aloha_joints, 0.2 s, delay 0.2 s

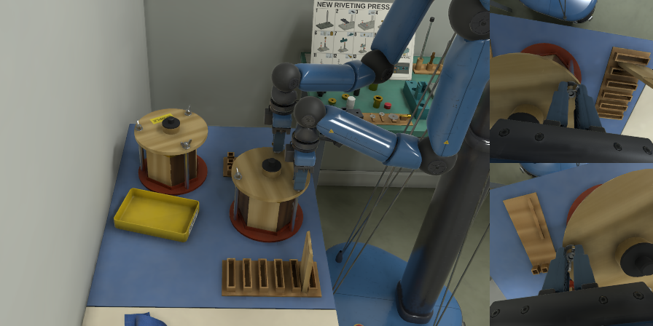R joints -36 15 90 0 -105 30, 442 46 194, 0 0 -100, -10 99 0, 13. L joints -4 -8 118 0 -110 9, 377 197 195, 0 0 -100, -10 100 0, 15. Torso joints 828. Base. Camera 448 1275 1149, 5 -76 -64, -99 -11 5
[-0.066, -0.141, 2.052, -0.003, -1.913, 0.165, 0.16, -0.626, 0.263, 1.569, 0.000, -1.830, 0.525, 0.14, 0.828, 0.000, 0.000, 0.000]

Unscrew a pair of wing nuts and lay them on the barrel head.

[-0.065, -0.142, 2.057, -0.004, -1.917, 0.164, 0.00, -0.626, 0.264, 1.574, 0.002, -1.837, 0.525, 0.00, 0.828, 0.000, 0.000, 0.000]
